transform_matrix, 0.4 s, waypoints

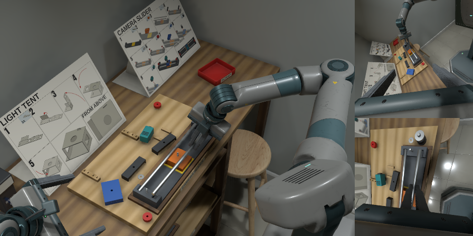R 466 -487 888, 34 -2 -94, -93 11 -34, 10. L 528 17 1153, -8 -78 -62, -81 41 -41, 128. Base. Camera 92 439 1983, 31 -65 -70, -90 -43 0
right matrix: -0.113 -0.935 0.337 0.466 -0.993 0.115 -0.016 -0.487 -0.024 -0.337 -0.941 0.888; gripper: 0.010
left matrix: -0.578 -0.812 -0.082 0.528 -0.472 0.414 -0.778 0.017 0.666 -0.411 -0.622 1.153; gripper: 0.128
base: 0.000 0.000 0.000

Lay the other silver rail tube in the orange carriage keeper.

right matrix: -0.114 -0.934 0.338 0.466 -0.993 0.118 -0.007 -0.489 -0.033 -0.337 -0.941 0.873; gripper: 0.000
left matrix: -0.578 -0.812 -0.082 0.528 -0.471 0.414 -0.779 0.017 0.666 -0.412 -0.622 1.153
